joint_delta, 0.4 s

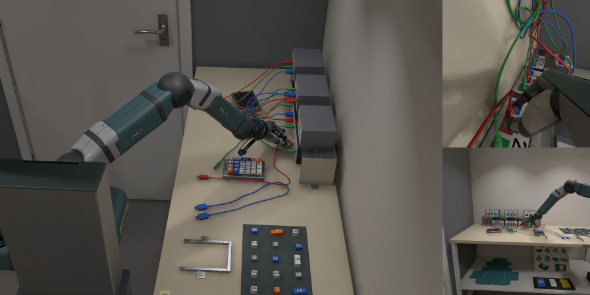R joints 45 63 76 -21 -65, 585 -568 36, 2 -80 -60, 100 2 2, 4, tips 14 33 125, 16 59 126, 7 45 63. Torso joints 665. Base. Camera -987 -426 1184, 80 5 -60, 6 -100 0

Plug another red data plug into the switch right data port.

R502504493503499496t502510497i502489497m500500500 B500500500
